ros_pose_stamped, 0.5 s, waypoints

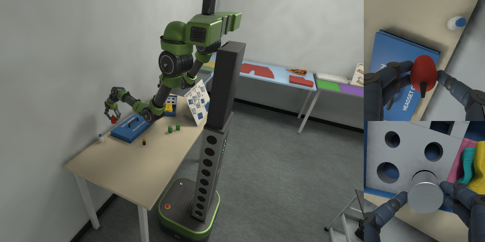R 586 -530 92, 0 0 -100, -71 71 0, 45, tips 0 -31 145, 12 30 146, -12 31 147. L 638 101 172, -1 0 -100, 97 24 -1, 32, tips 0 25 145, 12 -24 147, -12 -23 146. Base. Camera -309 1025 1014, 33 -76 -56, -90 -43 6
right_pose: {position: {x: 0.5857, y: -0.5300, z: 0.0922}, orientation: {x: 0.383, y: -0.924, z: -0.002, w: 0.000}}
right_gripper: {position: 0.0448}
right_thumb: {thumb_x: 0.0000, thumb_y: -0.0312, thumb_z: 0.1449}
right_index: {index_x: 0.0115, index_y: 0.0305, index_z: 0.1464}
right_middle: {middle_x: -0.0115, middle_y: 0.0310, middle_z: 0.1469}
left_pose: {position: {x: 0.6382, y: 0.1009, z: 0.1719}, orientation: {x: -0.616, y: -0.788, z: 0.002, w: 0.004}}
left_gripper: {position: 0.0316}
left_thumb: {thumb_x: 0.0000, thumb_y: 0.0248, thumb_z: 0.1448}
left_index: {index_x: 0.0115, index_y: -0.0243, index_z: 0.1466}
left_middle: {middle_x: -0.0115, middle_y: -0.0234, middle_z: 0.1458}
base: {forward: 0.0000, left: 0.0000, turn_left: 0.000}

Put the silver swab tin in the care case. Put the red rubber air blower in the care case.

right_pose: {position: {x: 0.5859, y: -0.5300, z: 0.0778}, orientation: {x: 0.383, y: -0.924, z: -0.002, w: 0.000}}
right_gripper: {position: 0.0298}
right_thumb: {thumb_x: 0.0000, thumb_y: -0.0238, thumb_z: 0.1434}
right_index: {index_x: 0.0115, index_y: 0.0242, index_z: 0.1454}
right_middle: {middle_x: -0.0115, middle_y: 0.0238, middle_z: 0.1457}
left_pose: {position: {x: 0.6383, y: 0.1009, z: 0.1719}, orientation: {x: -0.616, y: -0.788, z: 0.002, w: 0.004}}
left_gripper: {position: 0.0168}
left_thumb: {thumb_x: 0.0000, thumb_y: 0.0178, thumb_z: 0.1430}
left_index: {index_x: 0.0115, index_y: -0.0174, index_z: 0.1448}
left_middle: {middle_x: -0.0115, middle_y: -0.0189, middle_z: 0.1448}
base: {forward: 0.0000, left: 0.0001, turn_left: 0.000}
